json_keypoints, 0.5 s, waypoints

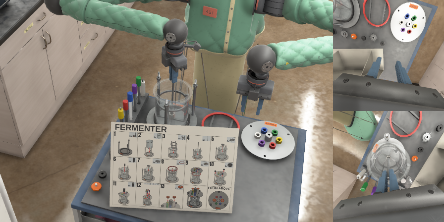R 604 -98 241, 0 0 -100, 73 68 0, 7. L 753 205 291, 0 0 -100, 3 100 0, 40. Base. Camera 1897 184 1304, -71 -17 -68, -25 97 2
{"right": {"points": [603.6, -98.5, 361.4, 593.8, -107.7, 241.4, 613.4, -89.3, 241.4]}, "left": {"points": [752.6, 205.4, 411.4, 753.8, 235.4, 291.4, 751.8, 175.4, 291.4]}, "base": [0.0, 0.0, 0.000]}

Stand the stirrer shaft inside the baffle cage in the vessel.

{"right": {"points": [604.0, -98.7, 348.3, 596.3, -105.5, 228.3, 611.0, -91.7, 228.2]}, "left": {"points": [752.9, 205.3, 411.3, 754.0, 235.4, 291.3, 752.1, 175.4, 291.3]}, "base": [0.1, 0.0, 0.000]}
